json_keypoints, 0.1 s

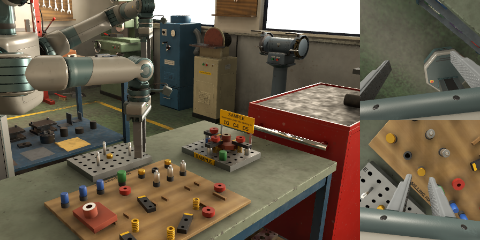R 616 -362 99, -1 1 -100, -8 -100 -1, 36. L 556 259 273, 0 0 -100, 0 -100 0, 128. Base. Camera 784 -1407 540, -4 95 -31, 100 5 1
{"right": {"points": [617.1, -363.4, 219.2, 618.6, -334.5, 99.4, 614.2, -390.2, 99.0]}, "left": {"points": [556.2, 259.2, 392.8, 556.0, 185.3, 272.8, 555.9, 333.3, 272.8]}, "base": [0.0, 0.0, 0.000]}

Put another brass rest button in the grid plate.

{"right": {"points": [619.9, -366.0, 205.5, 622.4, -338.1, 85.5, 618.0, -393.7, 85.5]}, "left": {"points": [555.9, 259.5, 392.8, 555.8, 185.5, 272.8, 555.7, 333.5, 272.8]}}
